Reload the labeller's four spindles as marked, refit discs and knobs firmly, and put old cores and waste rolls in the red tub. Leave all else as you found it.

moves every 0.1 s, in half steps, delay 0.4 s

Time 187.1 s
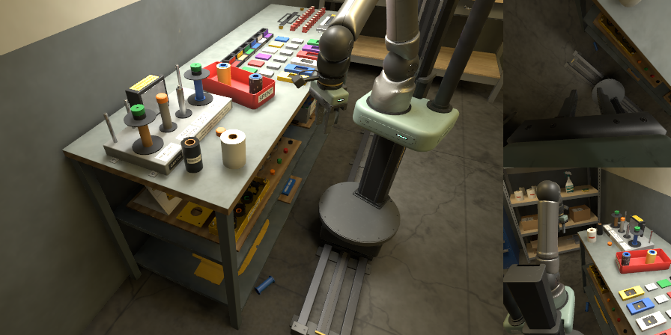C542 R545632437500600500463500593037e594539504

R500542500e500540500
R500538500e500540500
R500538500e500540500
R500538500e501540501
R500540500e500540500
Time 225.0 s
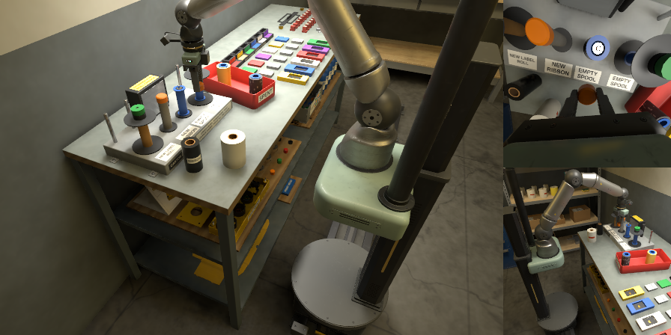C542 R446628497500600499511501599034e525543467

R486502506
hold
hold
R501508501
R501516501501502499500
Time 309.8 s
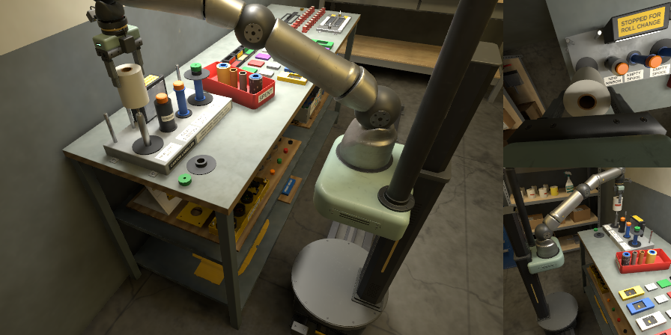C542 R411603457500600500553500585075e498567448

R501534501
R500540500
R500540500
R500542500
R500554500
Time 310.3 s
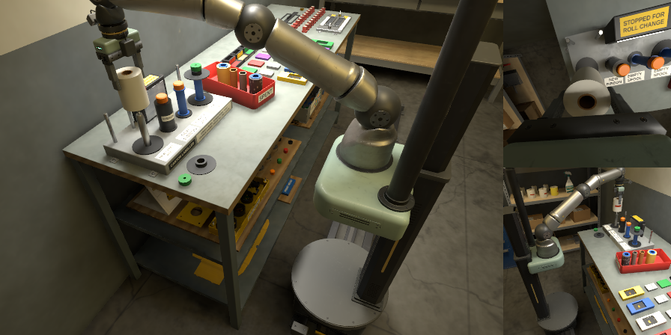C542 R411608457500600500552500585075e500564448

R500566500
R501574501
R501576501
R500568500
R500556500
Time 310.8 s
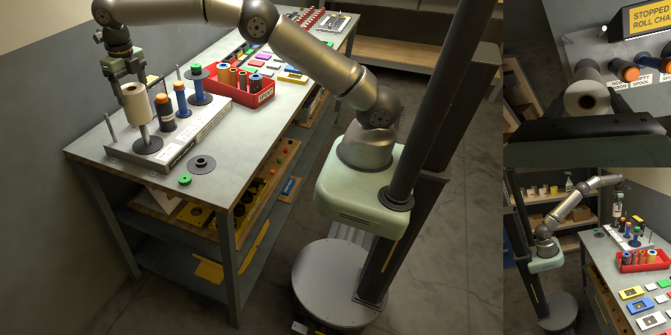C542 R411623457500600500552500585075e501562448

R500538500
R500522500
R500508500
hold
hold
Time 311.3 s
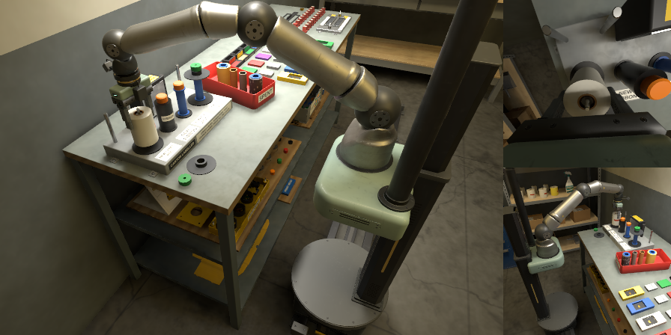C542 R411640457500600500552500585075e499565449

R500500500499500501518
hold
hold
hold
R501492499
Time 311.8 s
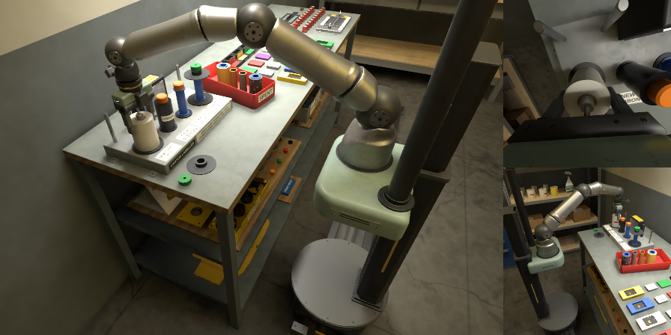C542 R411642457500600500552500585076e499565449

R501476499
R501450499
R503424500
R518422495500500500465
R544438489
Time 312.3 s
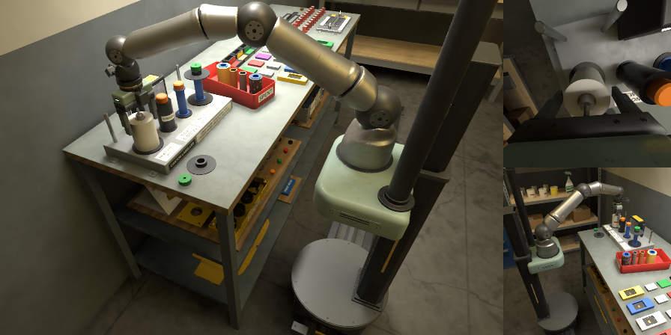C542 R411639457500600500552501585093e500564449

R569466482
R588494476
R597522473
R597542473501500499500
R588560476
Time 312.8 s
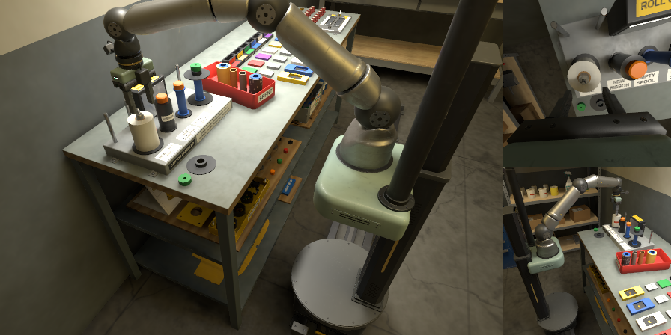C542 R420623455499600500552501585058e510551447

R579572481
R566584483
R553594484
R539596490
R525592494
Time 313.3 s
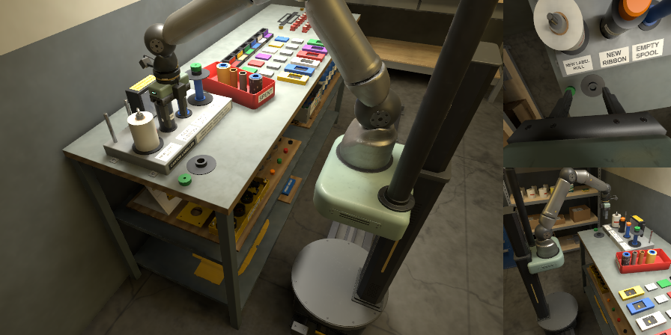C542 R445635448499600500552500585058e526536444

R514576497
R507552498
R503528500
R500510500
hold
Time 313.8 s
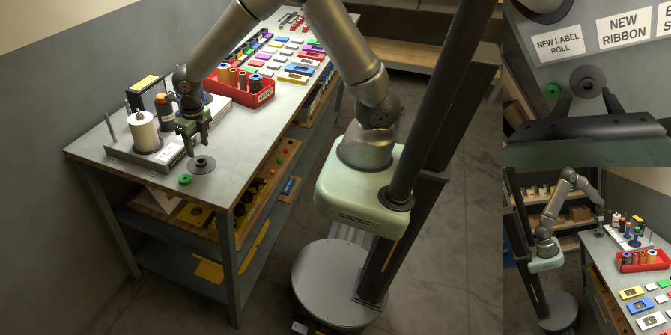C542 R455661445500600500552500585058e521540444

hold
hold
hold
hold
hold
R500514500
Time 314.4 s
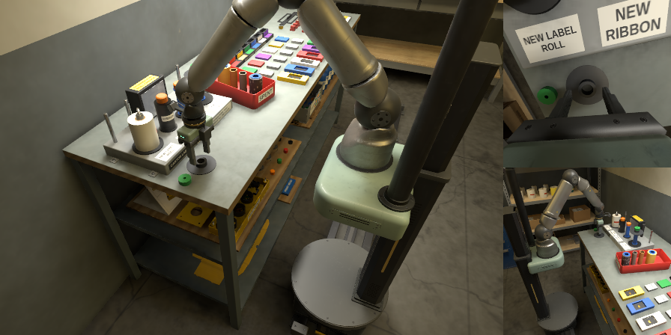C542 R455663445500600500552500585058e519541444

R499528501
R499530501
R500522500
R501512499
R500504500
hold
R500500500500500500469
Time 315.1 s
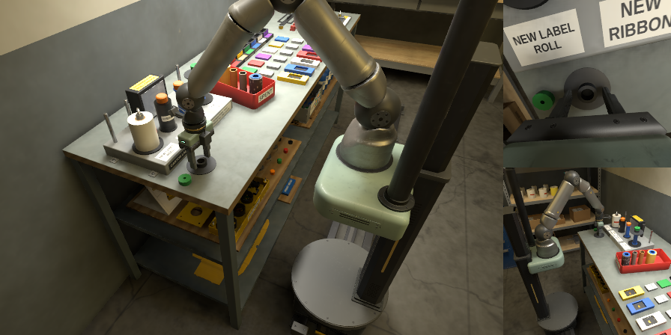C542 R455669445500600500552500585058e516544444

R500500500
hold
hold
hold
hold
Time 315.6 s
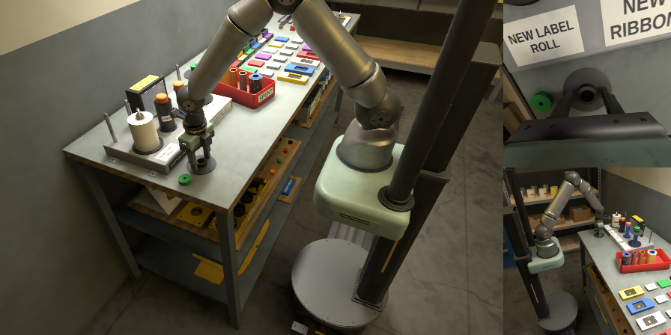C542 R455670445500600500552500585037e516544444

R500486500
R500468500
R499442501
R494420503
R489406503
R483404503
R475406506
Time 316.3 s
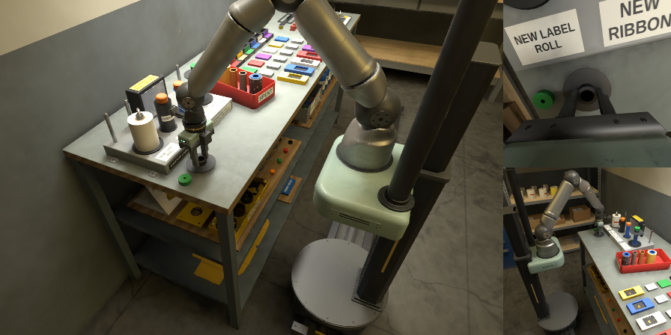C542 R455665445500600500552500585036e520541444

R466408509
R454416511
R442424514
R430438519
R419452522
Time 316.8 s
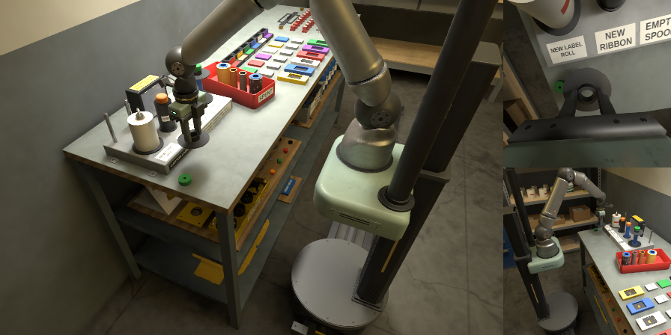C542 R449637447500600500552500585036e528535444

R412470524
R409484524
R414498524
R426506521
R447508516
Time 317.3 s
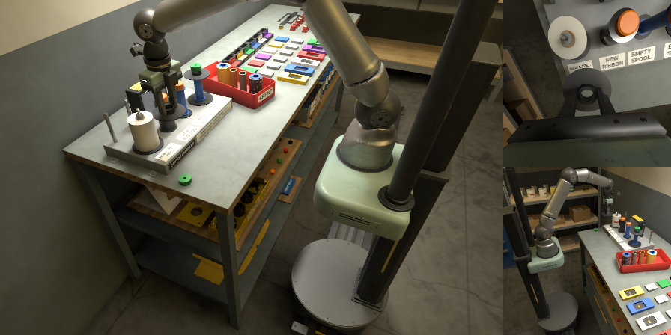C542 R429621452501600500552500585036e517543446

R469508509
R486504503
hold
hold
hold
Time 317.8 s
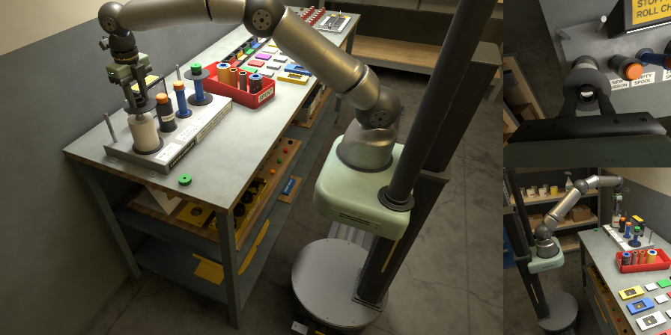C542 R412621457500600500552500585036e502561448

R500514500
R500530500
R500538500
R500536500499500501500
R500530500
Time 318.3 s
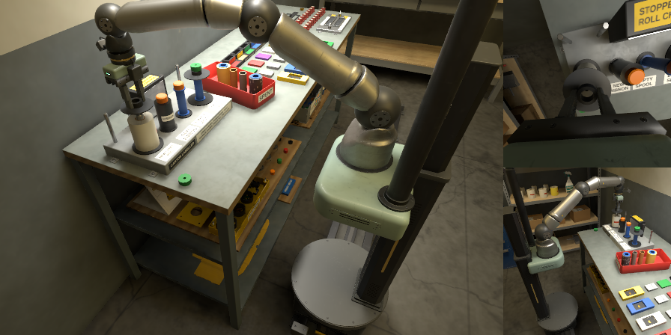C542 R411623457500600500552500585036e501562448

R500522500
R500512500
R500504500
hold
hold
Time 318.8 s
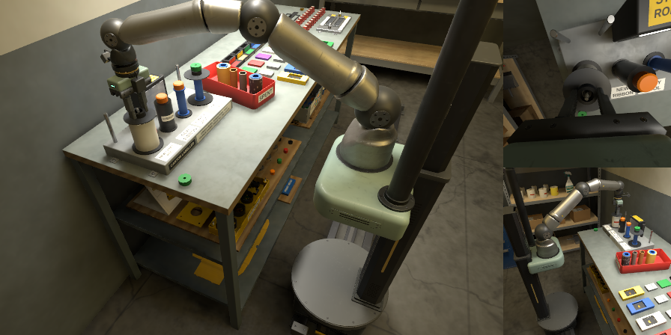C542 R411632457500600500552501585036e501562449

R500500500500500500518
hold
hold
hold
R500492500
R500478500
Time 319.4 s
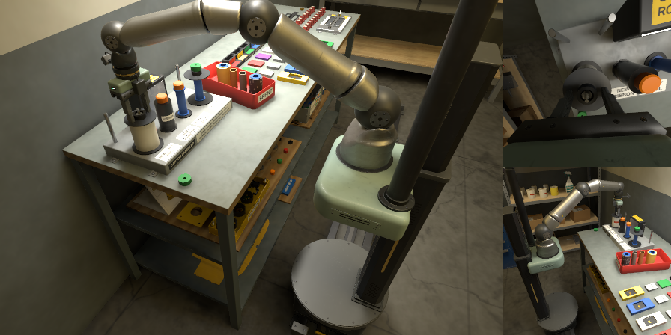C542 R411632457500600500552500585054e501562449

R505462494500494500504
R515450484500482500500
R534456466500474500500
R555476450500472500500
R567498437500472500500
R570520434500472500500
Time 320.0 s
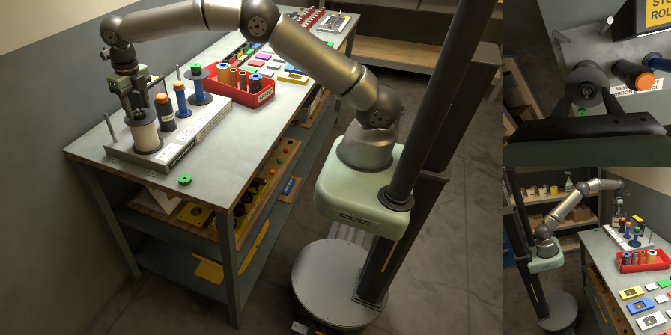C542 R412626456499600500549501587058e503559448

R567540437500472500500
R562554443501472499500
R555564447501472499500
R548574452499472499500
R543582461499472499500
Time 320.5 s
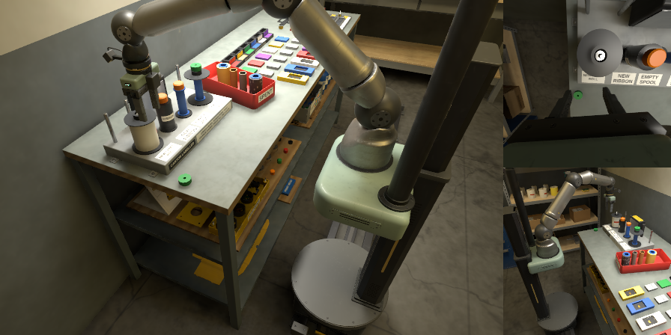C542 R428625441499600500524501597058e517543443

R534590469500472500500
R523590478500474500500
R515584487500474500500
R508568491500472500500
R503544494500472500500
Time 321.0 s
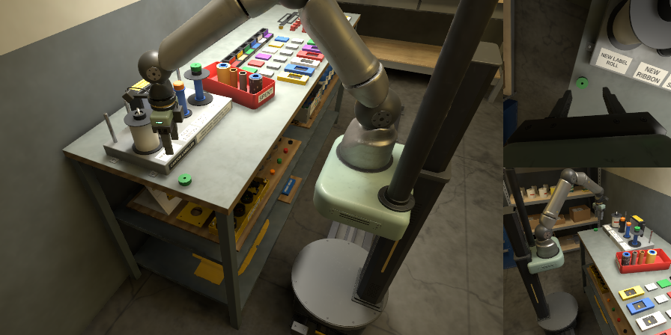C542 R442645428500600500497500600058e519541440

R500524500500478500500
hold
hold
hold
hold
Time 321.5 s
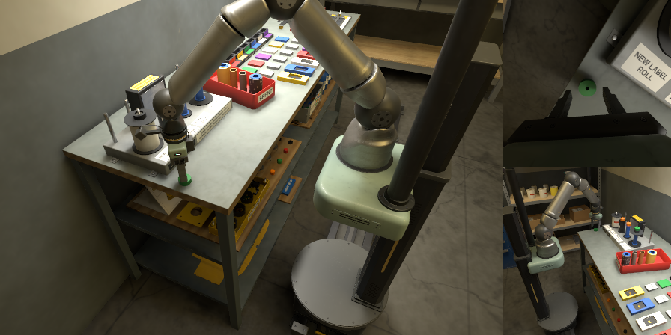C542 R445663425500600500471500596058e513547441

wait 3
R501516501
R501530501
R500534500
R501526499
R500514500
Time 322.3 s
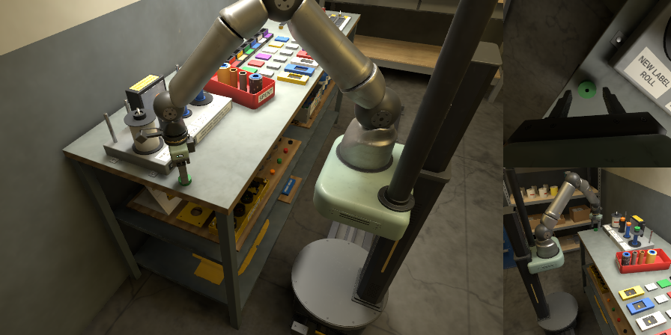C542 R445664425500600500469500595058e512547441

R500504500
hold
R500500500500500500468
hold
hold
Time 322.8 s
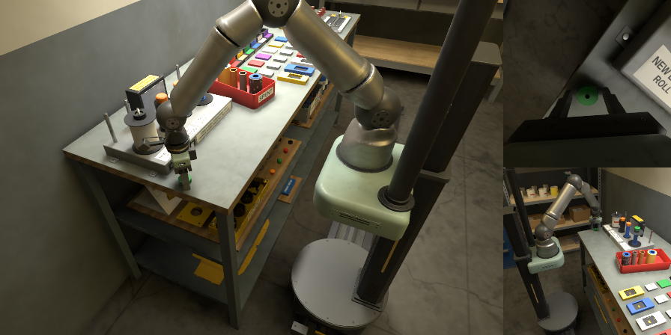C542 R445670425500600500469500595058e510550441

hold
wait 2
R500486500500494500500
R500468500500488500500
R497440503500480500500
R496418504500472500500
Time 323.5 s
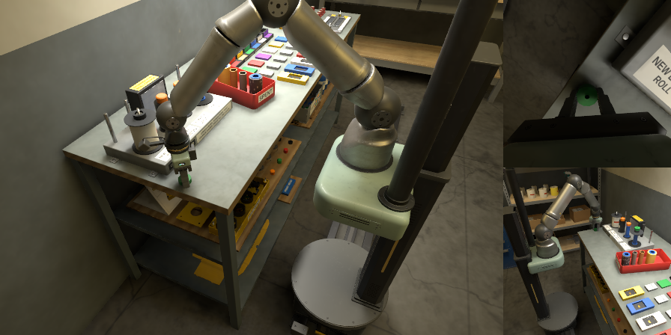C542 R445670425500600500469500595036e510550441

R492406509500468500500
R488404513500466500500
R479406519500466500500
R474408525500468500500
R463416534500468500500
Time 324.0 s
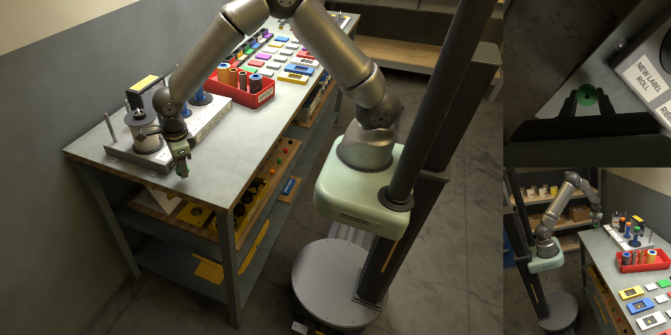C542 R444655426499600500453500588036e517543444

R455424542501468499500
R443440551501468499500
R438454557500468500500
R433472563500468500500
R430486566500468500500
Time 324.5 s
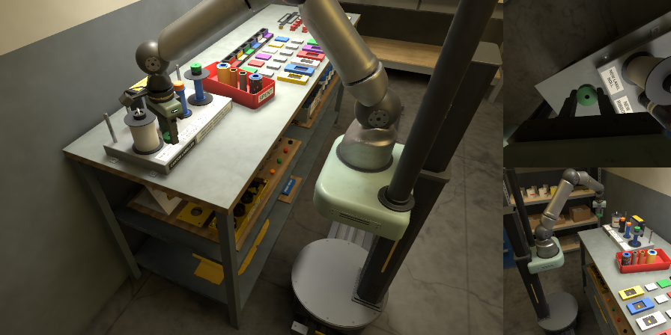C542 R435628435500600500425500567036e520541449

R432500560500468500500
R442508553499468501500
R460508537500468503500
R477508522501470501500
R490504510501482501500
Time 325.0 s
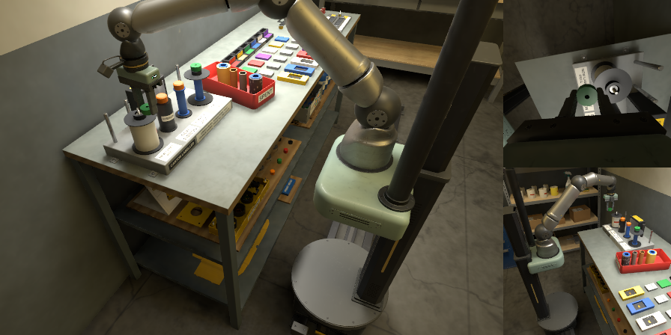C542 R419621450501600500410501543036e507555455

hold
R500498500
R499498499500500500500
hold
hold
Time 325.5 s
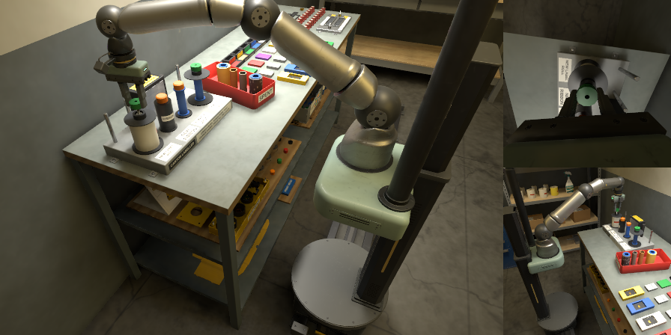C542 R411623457500600500402500521036e502563457

R501506499
R501514499
R500516500
R500516500
R500518500
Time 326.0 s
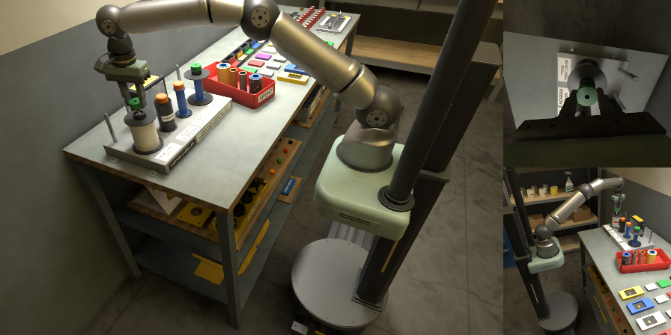C542 R411623457500600500402500521036e502563457

R500514500
hold
R501504499
hold
hold
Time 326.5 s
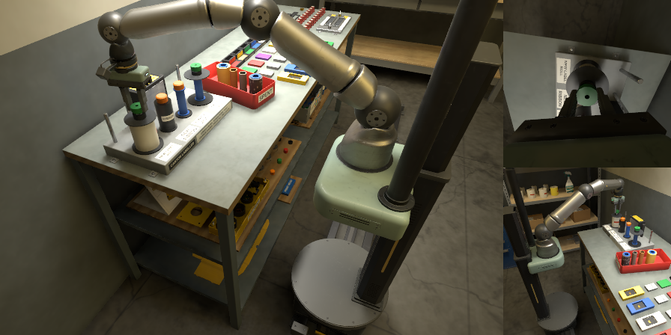C542 R411627457500600500402500521036e502564458

R501504499500542500500
R501504499500584500500
R501504499500600500500
R501504499500602500500
R501504499500602500500
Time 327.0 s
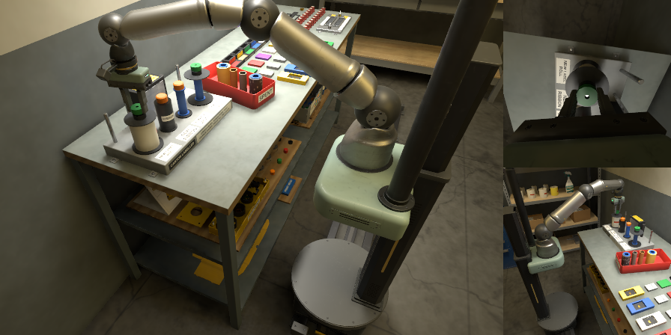C542 R411627457500600500403500525036e502563457

R501502499500602500500
R501502499500602500500
R501502499500602500500
R501502499500602500500
R501502499500602500500
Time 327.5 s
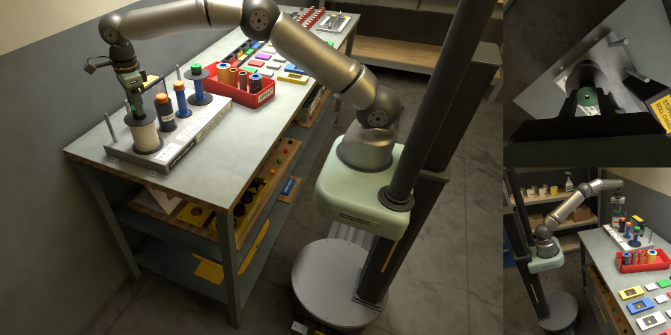C542 R411627457500600500463500593036e502562453

R501502499500602500500
R501502499500602500500
R501502499500602500500
R501502499500602500500
R501502499499602499500
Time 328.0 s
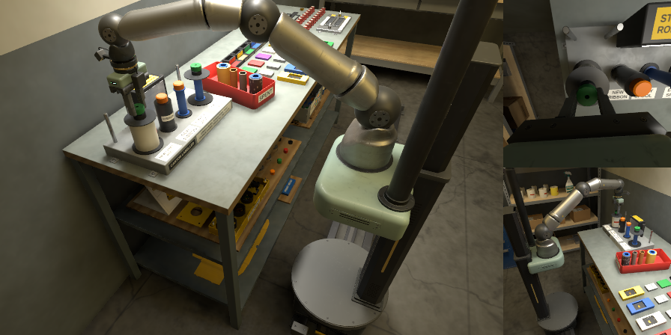C542 R411628457500600500563500578036e501562448

R501502499500600500500
R501500499500600500500
R501500499500602500500
R501500499500602500500
R501500499500600500500
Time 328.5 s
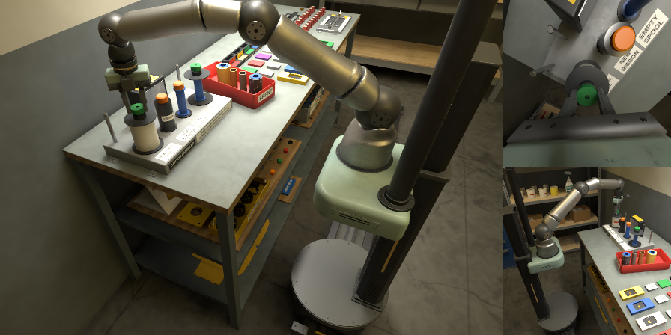C542 R411628457500600500600500503036e501562444

R501500499500602500500
R501500499500594500500
R501500499500558500500
R501500499500520500500
R501500499500504500500
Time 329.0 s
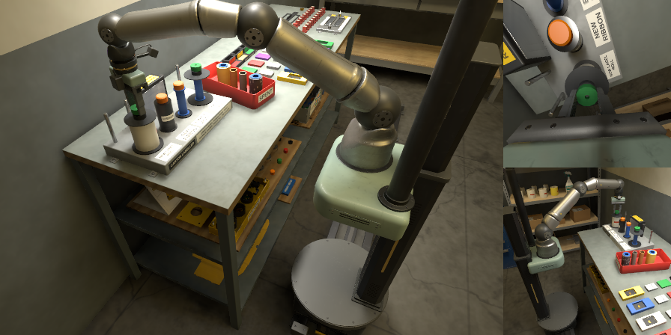C542 R411628457500600500560500420036e500563440

hold
R501500499500500500513
hold
hold
hold
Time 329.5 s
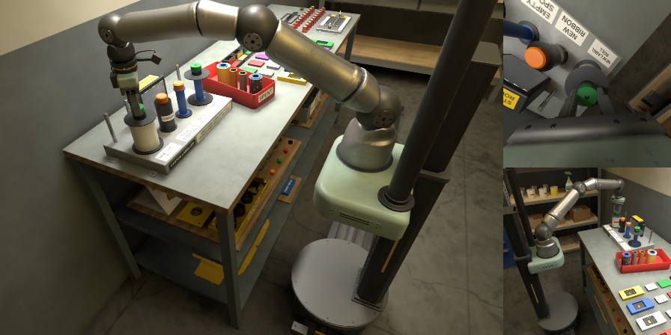C542 R411628457500600500528500404036e500563439

R500500500500492500500
R500500500500456500500
R500500503500418500500
R500500503500400500500
R500500500500398500500
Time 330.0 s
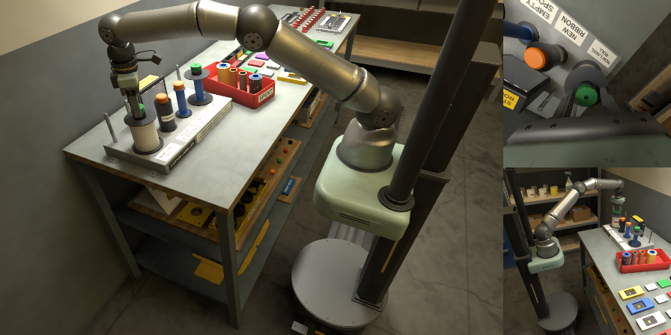C542 R411628457500600500528500404049e500563439

R500500500500398500500
R500500500500398500500e502496524
R500500500500398500500
R500500500500396500500
R500500500500396500500
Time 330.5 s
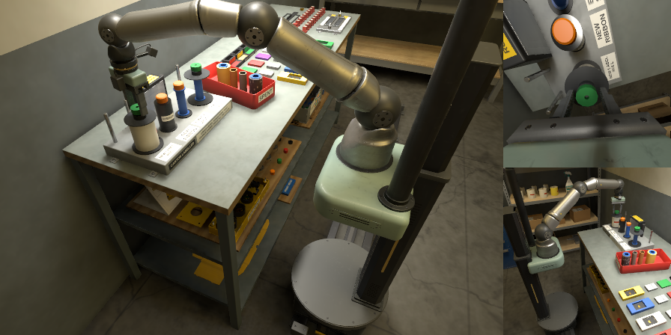C542 R411628457500600500589500454049e500562443

R500500500499398499500
R500500500499398499500
R500500500500398500500
R500500500500398500500
R500500500500398500500
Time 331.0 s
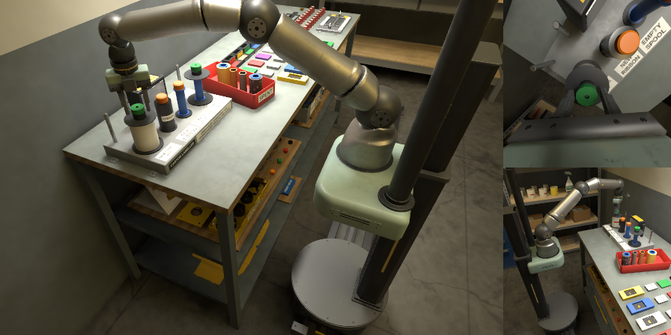C542 R411628457500600500587500549049e501562448

R500500500500398500500
R500500500500396500500
R500500500500396500500
R500502500500398500500
R500500500500398500500
